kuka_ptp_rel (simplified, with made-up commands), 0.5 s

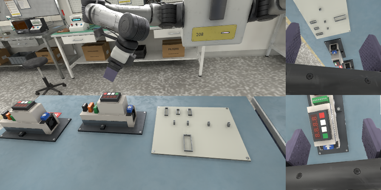R joints 117 60 -116 114 -102 109 137, 468 -418 227, 1 -57 -82, -100 -1 0, 83. L joints 114 16 -94 67 112 -97 117, 598 60 372, 3 -8 -100, 90 -43 6, 94. Torso joints 268. Base. Camera 959 -200 476, -79 -19 -58, -16 98 -11

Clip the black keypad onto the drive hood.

R: PTP_REL {A1 4.42, A2 0.59, A3 -3.71, A4 3.92, A5 2.44, A6 -0.15, A7 2.63}
R: GRIP(85.5)
L: PTP_REL {A1 -0.09, A2 0.04, A3 -0.03, A4 0.15, A5 -0.05, A6 0.13, A7 0.08}
SET_torso({t1 1.2})
